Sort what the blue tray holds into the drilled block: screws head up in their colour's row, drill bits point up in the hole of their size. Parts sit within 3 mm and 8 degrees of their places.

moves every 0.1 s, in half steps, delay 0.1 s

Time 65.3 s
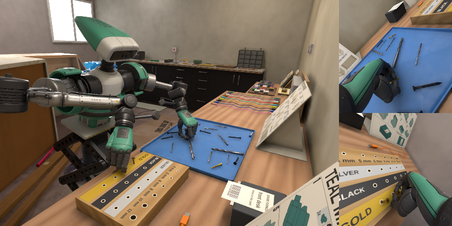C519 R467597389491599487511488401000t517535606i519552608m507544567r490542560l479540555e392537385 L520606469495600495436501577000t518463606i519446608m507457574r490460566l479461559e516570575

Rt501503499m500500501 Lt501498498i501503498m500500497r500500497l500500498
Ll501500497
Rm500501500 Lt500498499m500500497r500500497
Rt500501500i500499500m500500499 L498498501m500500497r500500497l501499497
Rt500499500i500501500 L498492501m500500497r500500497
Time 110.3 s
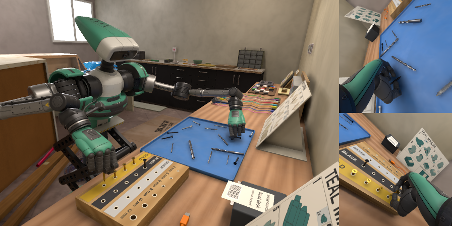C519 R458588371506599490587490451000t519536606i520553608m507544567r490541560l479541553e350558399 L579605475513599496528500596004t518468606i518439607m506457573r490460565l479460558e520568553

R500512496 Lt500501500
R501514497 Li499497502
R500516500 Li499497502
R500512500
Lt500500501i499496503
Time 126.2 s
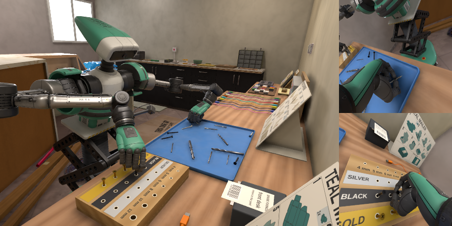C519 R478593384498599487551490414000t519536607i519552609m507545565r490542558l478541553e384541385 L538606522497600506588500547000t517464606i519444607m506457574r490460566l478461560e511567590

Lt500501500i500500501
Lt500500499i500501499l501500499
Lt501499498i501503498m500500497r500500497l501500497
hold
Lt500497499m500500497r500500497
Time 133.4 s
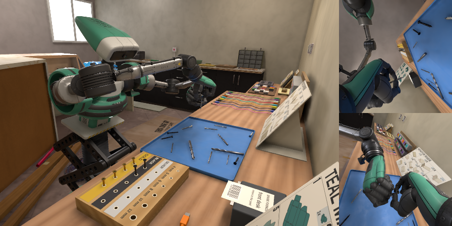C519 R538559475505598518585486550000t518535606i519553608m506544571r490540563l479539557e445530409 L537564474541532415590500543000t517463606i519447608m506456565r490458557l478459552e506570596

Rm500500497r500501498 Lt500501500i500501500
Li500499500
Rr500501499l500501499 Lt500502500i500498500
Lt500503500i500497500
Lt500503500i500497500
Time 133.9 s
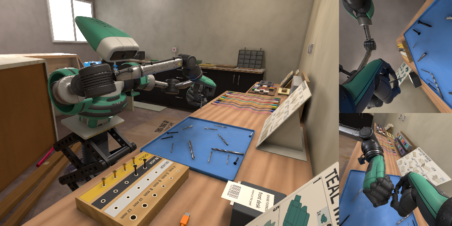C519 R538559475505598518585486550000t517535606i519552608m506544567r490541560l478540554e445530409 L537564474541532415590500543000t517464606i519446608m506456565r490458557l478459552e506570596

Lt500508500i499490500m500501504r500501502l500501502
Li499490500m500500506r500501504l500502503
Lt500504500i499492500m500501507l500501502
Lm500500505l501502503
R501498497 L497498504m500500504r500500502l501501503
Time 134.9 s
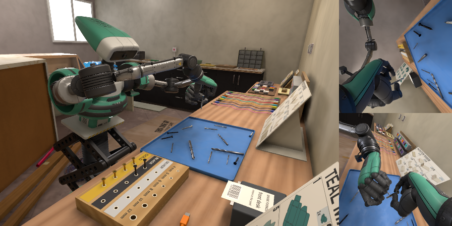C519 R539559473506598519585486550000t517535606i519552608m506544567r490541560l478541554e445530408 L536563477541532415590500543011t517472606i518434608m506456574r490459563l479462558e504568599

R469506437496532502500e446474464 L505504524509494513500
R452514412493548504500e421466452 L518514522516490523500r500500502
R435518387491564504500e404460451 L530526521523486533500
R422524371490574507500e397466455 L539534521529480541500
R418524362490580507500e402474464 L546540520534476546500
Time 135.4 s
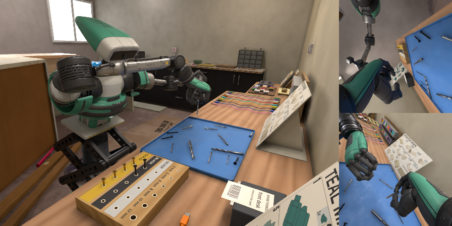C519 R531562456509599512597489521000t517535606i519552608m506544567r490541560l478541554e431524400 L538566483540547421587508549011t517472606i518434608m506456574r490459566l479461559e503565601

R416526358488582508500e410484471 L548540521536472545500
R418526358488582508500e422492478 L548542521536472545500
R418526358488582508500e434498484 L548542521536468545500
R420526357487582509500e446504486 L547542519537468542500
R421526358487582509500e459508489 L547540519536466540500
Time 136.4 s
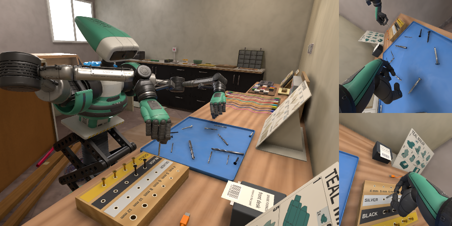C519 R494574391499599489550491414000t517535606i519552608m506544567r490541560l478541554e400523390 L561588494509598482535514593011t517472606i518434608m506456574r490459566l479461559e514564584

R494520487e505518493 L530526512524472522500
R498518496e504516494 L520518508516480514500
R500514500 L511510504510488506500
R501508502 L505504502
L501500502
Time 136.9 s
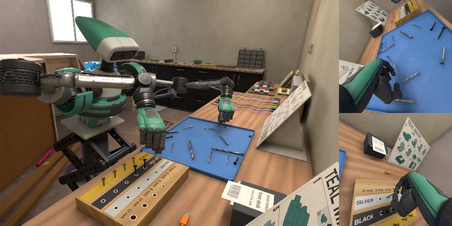C519 R492578387496599487543490410000t517535606i519552608m506544567r490541560l478541554e401527388 L567595498493600501512500599011t517472606i518434608m506456574r490459566l479461559e517563577

hold
hold
hold
hold
R500504504502500495500 L496502500t500499499i500501499
R502510508504500489500 L489506501t500497499i500504498m500500498r500500498l500499499
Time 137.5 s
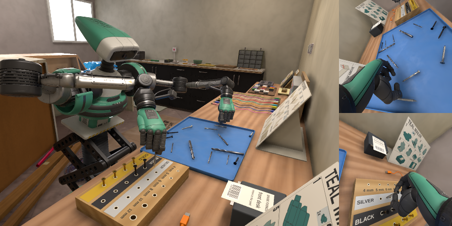C519 R492579387496599487543490410000t517535606i519552608m506544567r490541560l478541554e401527388 L567595498493600501512500599011t517472606i518434608m506456574r490459566l479461559e517563577

R500516509505500487500i501497498m500501499r500501499 L481514503t500499500i500501500m500500501r500501500l500499500
R501518506505500488500 L477522503t500498500i500502500m500500499r500500499l500499499
R499518503503500492500 L476528501498500501500t500497499i500503499m500500497r500500497l501500497
R499514498 L479532502t500501500i500501500m500500501r499500500l500500501
R497512495 L486532503t500498500i500502500m500500501r499500500l500500501
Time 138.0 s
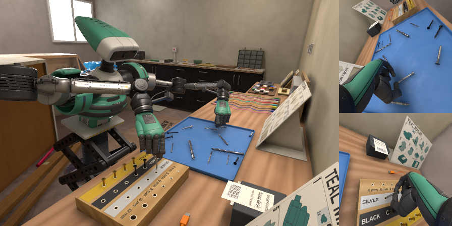C519 R492583388505599490542489410000t517535606i520552608m506545566r490542559l478541554e398530387 L563600498493600501512500599006t517469605i518438607m506456572r490459564l479461557e516565580

R497512495 L490532503t500501501i500499501r500500502l500500502
R498514496 L496524500t500500501m500500501e498500505
R500516500 L498516501
L500506500
hold
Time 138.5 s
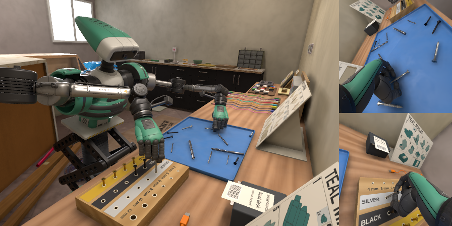C519 R492587388505599490542489410000t517535606i520552608m506545566r490542559l478541554e398531387 L561606498493600500512501599006t517469606i518438607m506457574r490460566l479461559e514566583

hold
Li499499501
R500500500
R500502500t501503499i500496498l501500499 Lt500495501i500504501
R500508500t501504499m500500499r500500499 L500504500
R500516500 Lt500496500
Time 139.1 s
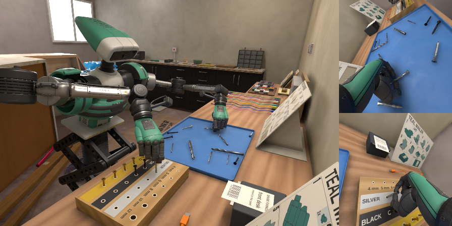C519 R492587388505599490542489410000t517535606i519552608m506545566r490542559l479541553e398532387 L561606498493600500512501599004t517467606i518439608m506457574r490460566l479461559e514566583

R500522500m500500499l500500499 Lt500498500i500505500
R501522502
R501518502r500501499 Lt500499500i500505500
R500512500 Lt500498500i500504500
Li500504500
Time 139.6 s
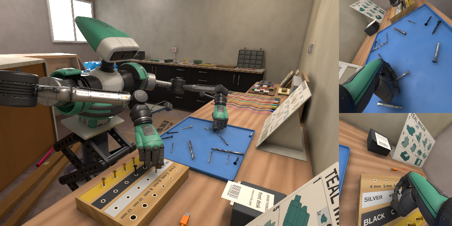C519 R492592388505599490542489410000t517536606i519552608m506545565r490542558l478541552e399533386 L561606498493600500512501599000t517463606i519445607m506457574r490460566l479461559e514566583

R500504500 Lt500501500i500501500
Lt501499498i501502498m500500498r500500498l500500499
Lm500500497r500500497l501500497
Rt501503499i501497498 Lt501497499i501503499m500500497
Rt500501500i500499500 L500498500t500497499i500503500m500500497r500500497
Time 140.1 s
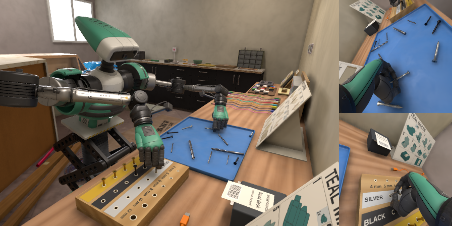C519 R492592388505599490542489410000t517536606i519552608m506545565r490543557l478541552e399533386 L561606498493600500512501599000t518463605i520446606m506457572r490460563l479461557e514566583

Rt500499500i500501500 L498492501m500500497r500500497l500500498
Rt500498500 L500482500m500500497l500500498
R500500500t500498500i500502500 L500474500t500497499m500500497r500500497l500500498
R497492499t500497501i499503500 L499468498499498503500i500503498m500500497l500499498
R498484501t500494502i499508500m500500501r500499501l500500501e497486504 L496466496496494506500m500500497r500499498
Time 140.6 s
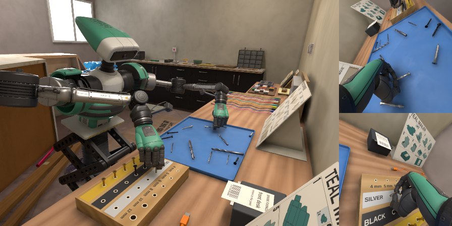C519 R492592388505599490542489410001t517534606i519554608m506545565r490543557l478541552e399533386 L561602498493600500512501599000t517463606i519447608m507457567r491460560l479461554e515566583

R499476503t500492500i499512500m500500502r500498504e497486504 L491464491488488512500t501496499m500499498l500499499
R504472507t500495500i499510500m500497505r500500504l501497503 L484464486483480520500l500499499
R509468522502498499500t500499499m500499507r500500504l501498505 L477460480477472529500i501504498m500499499r499499499
R517466543502496499500m500500506r500500503 L471458474472466538500
R528460573504494498500m500501504 L469454473469464545500
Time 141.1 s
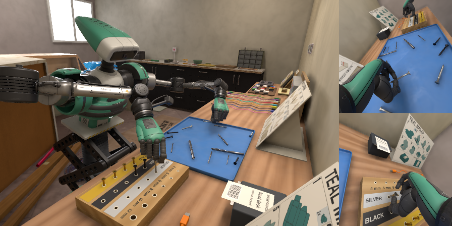C519 R493586390506599491543489410012t517527606i518566608m506543571r490542562l479539556e399531387 L557593494478596485495514599000t518462606i519447608m507455565r490459558l478459552e514565585

R539454601504492498500r500500502l500500502e561458523 L468456471469464549500
R549448621505490497500m500500501r500500502e575450534 L468456471470466553500
R552444633505488497500e582448544 L468456471471468554500
R552446637505488497500r500499501e583454550 L468460471472468556500
R552442637504488496500e582458557 L468458471473470558500
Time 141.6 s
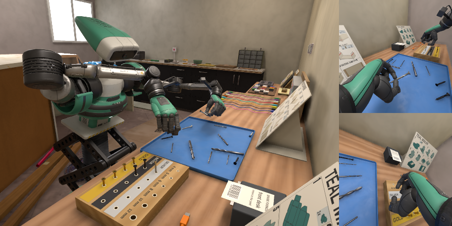C519 R504574418508600495550492414012t517528606i518567608m506543574r490541565l479539559e414521393 L548581486449572453457527586000t518462606i519447608m507455564r490458558l478459552e509567592

R553442639506488495500r500499501e582462566 L465460470476472559500
R552442637507490496500e579466573 L465460470477476561500
R552444632505490497500e574470577 L465462470478478560500
R548448624505490497500e565476577 L469466473481480556500
R540458603504490496500e549482567 L473472478485484546500e489508510
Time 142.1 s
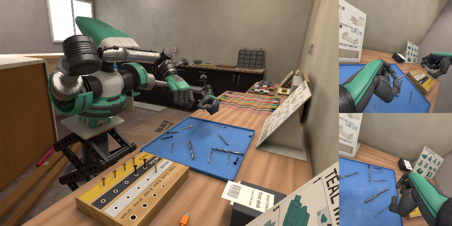C519 R517560452511599500557494418012t517528606i518567608m506543574r490540566l479539559e434512410 L539569478436529429429512570000t518462606i519447608m507455564r490458558l478459552e505568597

R529470577504492496500e535490552 L480480483488488535500e492516506
R518480545 L488486488493492521500e494516501
R509488522 L492492493496496511500e496510500
L496496497
hold
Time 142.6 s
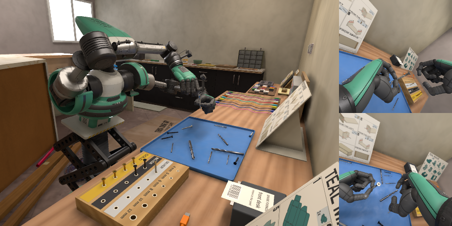C519 R523554467512599502561494421012t517528606i518567608m506543574r490540566l479539559e442508422 L535565474437509423423500563000t518462606i519447608m507455564r490458558l478459552e503571599

hold
hold
R500498500
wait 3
R506502504 Lt500498499i501504497
R516506510498500501500
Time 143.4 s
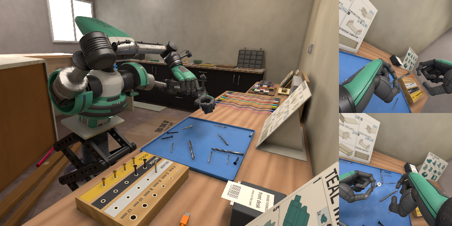C519 R523554467513599503561494421012t517528606i518567608m506543574r490540566l479539559e443508422 L535565474437509423423500563000t518462606i519447608m507455564r490458558l478459552e503571599

R527510518497498504500
R536512522496498504500
R539514525
R539514525
R532512524
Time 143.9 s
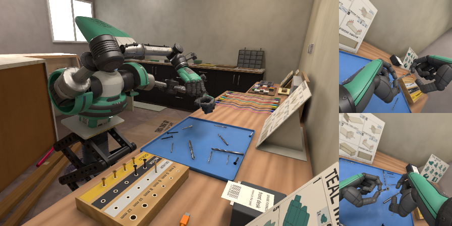C519 R530557471510600500561494421012t517528606i518567608m506543574r490540566l479539559e448510429 L535565474437509423423500563000t518463606i520447608m507455564r490458558l478459552e503571599

R525512519
hold
R504502503
R500500500
hold
hold
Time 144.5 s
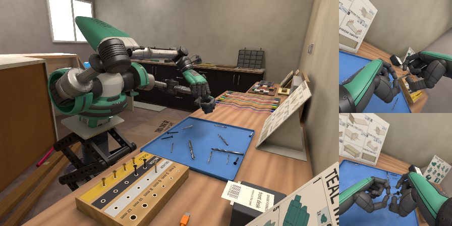C519 R535559474510599500561494421012t517528606i518567608m506543574r490540566l479539559e452513434 L535565474437509423423500563000t518463606i520447608m507455564r490458558l478459552e503571599

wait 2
Rt500505500i500495500
R499500498
Ri500495500
Ri500495500
Rt500501500i501495500
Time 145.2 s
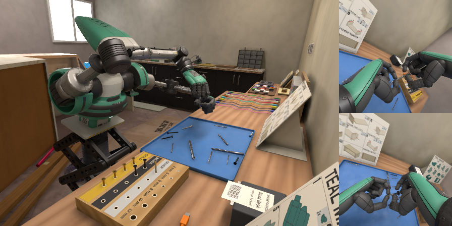C519 R535559474510599500561494421005t517532606i518562608m506543574r490540566l479539559e452513434 L535565474437509423423500563000t518463606i520447608m507455564r490458558l478459552e503571599

Rt500501500i501495500
Rt500503500i501495500
Rt500503500i500495500
Rt500504500i500495499
hold
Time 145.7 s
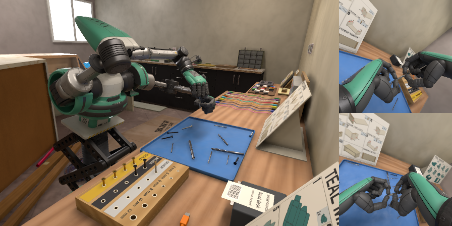C519 R535559474510599500561494421000t517535606i519554608m506543574r490540566l479539559e452513434 L535565474437509423423500563000t518463606i520447608m507455564r490458558l478459552e503571599

Rt500500499i500498499
Rt501501498i501497498m500500497r500500497l500501498
Rl501500497
Rt501503499m500500497l501500497
Rt500503499i500497499m500500497r500500497l501500498
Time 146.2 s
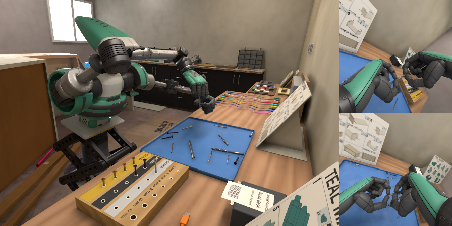C519 R535559474510599500561494421000t518535606i519552607m506543571r490540563l479539557e452513434 L535565474437509423423500563000t518463606i520447607m507455564r490458558l478459552e503571599

Rm500500497l500501498 Lt501498500i500502499
Rm500500497r500500497 Lt501500500i500501500
Rr499501498 Lt500501500i500499500
Lt500502500i500498500
Rm500501499l500501499 Lt500503500i500497500
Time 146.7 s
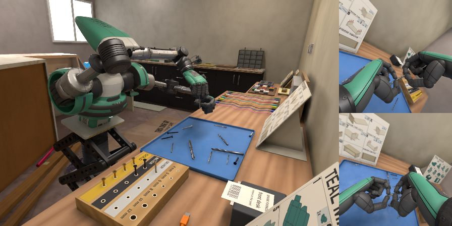C519 R535559474510599500561494421000t517536606i519552608m507544567r490541560l479540554e452513434 L535565474437509423423500563000t518464606i520447608m507455564r490458558l478459552e503571599

Lt500503500i500496500
Lt499508500i499490500m500501504r500500502l500501502
Li498490500m500500506r500500504l501502503
Lt499504500m500501507r500501503l501502503
Lt500501500m500500506r500500502l501502503
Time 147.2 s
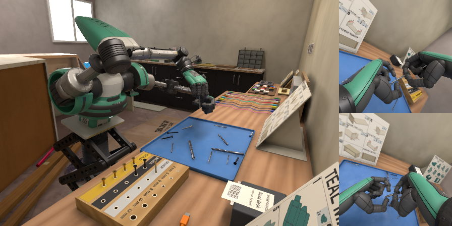C519 R535559474510599500561494421000t517536606i519552608m507544567r490541560l478541554e452513434 L535565474437509423423500563011t517472606i518436608m507456569r490459560l479460555e503571599

R497500499 L502498504r500500502l500501503e497510499
R495498494 L506498508r500500502l500500502
R491496491 L512498514r500500502l500500502
R489494487 L516496519r500500502
R485494478498502501500e485490483 L515498522500502500500r500500502l500500502e495508503
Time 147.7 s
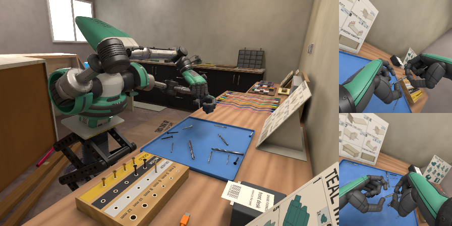C519 R534559473510599500561494421000t517536606i519552608m507544567r490541560l478541554e452513433 L537564476437509423423500563012t517472606i518434608m507456574r490459563l478461558e503572599

R479494461e478488473 L513500522503504496500e496512500
R468492440497504504500e466488454 L504506518506510490500m500500501r500501501
R455490413497506504500e455492435 L497512513511516481500r500501501
R446488391496508504500e439492423 L487518506513522473500
R437490373496508504500e427498416 L479526504517526467500
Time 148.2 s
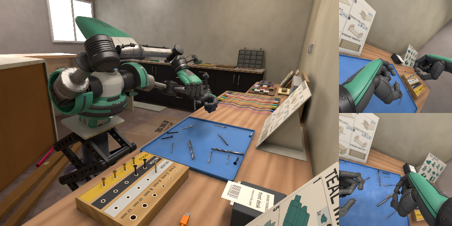C519 R526557459509600498559493419000t517536606i519552608m507544567r490541560l478541554e445510424 L538566481432519429428503569012t517472606i518434608m507456574r490460566l478461560e502573599

R432494364495508507500e418504416 L473526504519530462500
R431502360495510507500e415514419 L470530504522530460500
R433508361495510507500e414520426 L470528504524528459500
R431518362495510507500e413526434 L470528504526528458500
R432528364495510507500e412532441 L469528504525526456500
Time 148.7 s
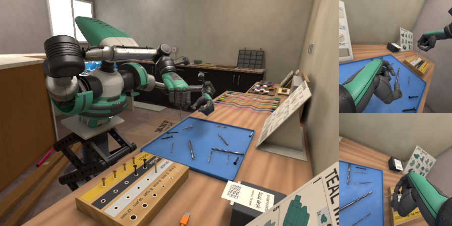C519 R510558425504600494553493415000t517536606i519552608m507544567r490541560l478541554e425512403 L532575483430553452449510586012t517472606i518434608m507456574r490460566l478461560e506572594

R433538366494510505500e413540447 L466530503525524456500
R435544369494510505500e415544455 L466530503525522456500
R436548371494508505500 L466530503527520455500
R442546384494508505500 L464532504527518455500
R451544401496508504500 L464532504527516455500
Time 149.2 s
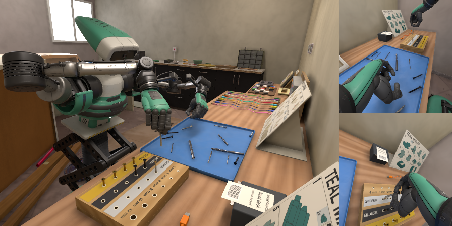C519 R494568391499599489547491412000t517536606i519552608m507544567r490541560l478541554e403523390 L524584485450584480470505595012t517472606i518434608m507456574r490460566l478461560e509569592

R464536428497506504500 L464534504527514455500
R478532455 L464532504525512456500
R488526477e487510497 L469530504521510461500
R496522491e496502500 L475524504515506468500
R499516498498500501500 L482516504511504477500
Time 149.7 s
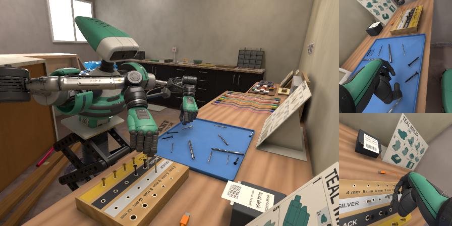C519 R487576377496599488544491411000t517536606i519552608m507544567r490541560l478541554e393531387 L517593486483599503480494598012t517472606i518434608m507456574r490460566l478461560e510567590

R501512502 L489508501507502487500
R501508502
L498502501502500499500
hold
hold
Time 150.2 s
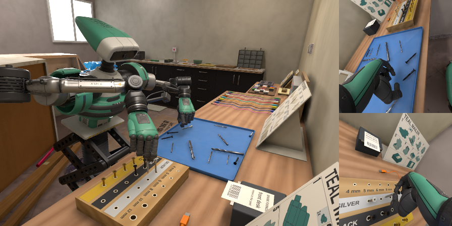C519 R487579377496599487544490411000t517536606i519552608m507544567r490541560l478541554e393531387 L516595487491599507480491598012t517472606i518434608m507456574r490460566l478461560e511567589

hold
hold
R502504504 L497502499t500499500i500501500
R502508508498500501500 L492506497t500497499i500503499m500500498r500500499l501499499
R503514510499500503500 L487514495500502500500t500498500i500502500m499500500r500500501l501500500
R502516508499500503500 L485522496i500501500r500499500
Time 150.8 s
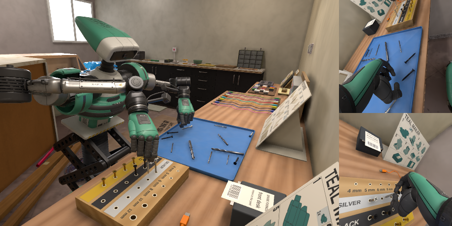C519 R487580378496599487544490411000t517536606i519552608m507544567r490541560l478541554e394531387 L515596487491599507480491598009t517470606i518436607m507456574r490460565l479461559e511567589

R502518504 L483528497498502501500t500497499i500503499m500500498r500499498l500500498
R499516498 L483532497498502501500t500501500i500501500m500500501r500499500l500499500
R497512495 L487534497t500499499i500503499m500500499r500500499l500500499
R497512495 L495532498t500501501i500500501m500500502r500501502l500500501
R499514498 L497524499t500499500i500502500m501500500r500501500
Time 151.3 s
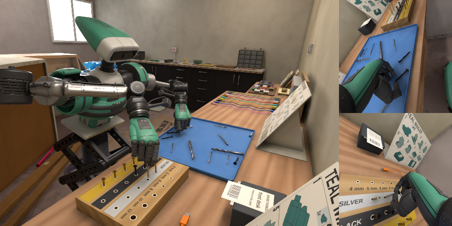C519 R487584378495599486544490411000t517536606i519552608m507544567r490541560l478541554e395532386 L511604486491599507482492598007t517469606i518438607m506457573r490459565l479461559e510569589

R498516501 L500516500t500500501i500499501m500500501r500500501
R498510501 L500508500
hold
hold
R500504500t501503499r500501499 Lt500497500i500501502
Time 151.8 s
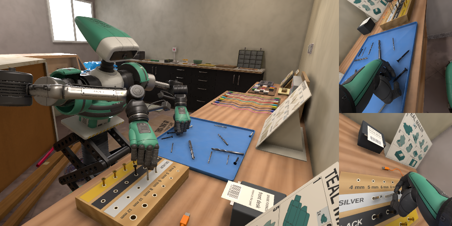C519 R487586378495599486544490411000t517536606i519552608m507544567r490541560l478541554e395533386 L511606485491599506481492598006t517469607i518439607m506457574r490460566l478461559e510571590

R500512500t501504499i501496498m500500499l500500499 Lt500495500i500503502
R500520500r500501498
R501522502m500500498 Lt500497500i500504501
R501520502 Lt500498500i500504501
R501516502 Li500504501
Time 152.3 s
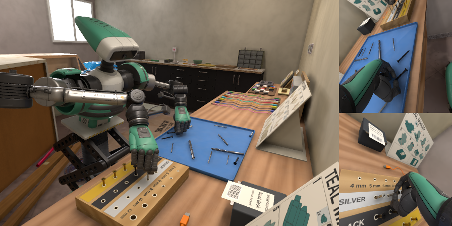C519 R487590378495599487544490411000t518536606i519552608m507544565r490542558l478541553e395534386 L511606485491599506481493598000t517464607i519443607m506457574r490460566l478461559e510571590

Lt500498500i500504501
Lt500498500i500499501
R500502500 Lt500500499i500501500
Lt500498498i500502499m500500497r500500497l501500498
hold
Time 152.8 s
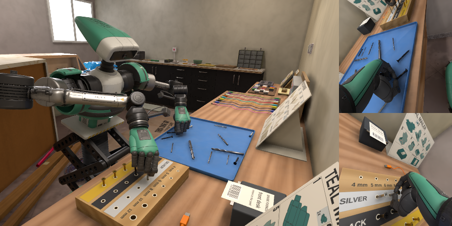C519 R487592378495599486544490411000t518536606i519552608m507544564r490542558l478541553e396535386 L511606485491599506481492598000t517463607i519445607m506457574r490460566l478461559e510571590

Rt500502499i500498499 L499502503t501497498i501503499m500500497r500500497l501500497
Rt500500501i500499500 L499496503m500500497r500500497
Rt500499500i500501500 L499488503m500500497r500500497l500500498
R500500500t500498500i500502500 L500478500m500500497r500500497l500500498
R499496498t500497500i500503500 L500472500i500503499m500500497r500500497l500499498
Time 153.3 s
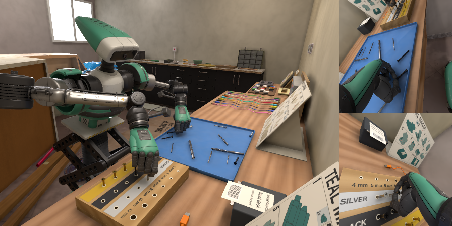C519 R487592378495599486544490411000t517535606i519553608m507544564r490542558l478541553e396535386 L511605486491599507481492598000t518462606i520446607m506456569r490460561l479461556e510570590

R499488498t501497500i500503500 L502468499499500503500m500500497l500499498
R500478500t500492502i499511500m500499504r500499502l500500502e500484504 L507466496494496510500
R500474504t500493500i499511500m500500506r500498503l500500503e503482505 L515466495488492517500i500503499m500499498r500499499l500499498
R505472515t499496500i498509500m500500506r500497504l500499503e506486504 L524464495484488526500
R512472532502498499500t500500499m500500505r500498504l500500503 L530462494478484533500
